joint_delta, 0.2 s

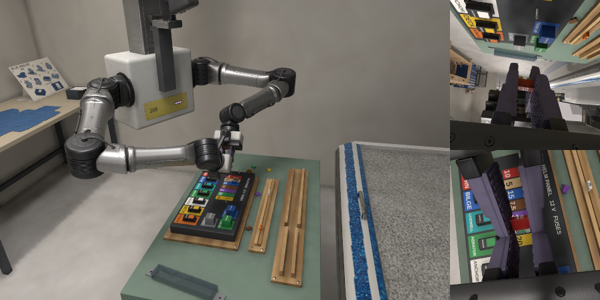R joints 79 40 -89 99 -58 62 -71, 479 -72 149, -30 65 -70, 89 46 5, 18. L joints 87 27 -99 119 -128 48 -137, 464 -47 167, 35 -60 -72, 88 47 5, 18. Torso joints 362. Base. Camera 1185 -757 705, -64 63 -44, 71 70 -2

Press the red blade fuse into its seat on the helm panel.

R500500500500500500500515 L500500500500500500500482
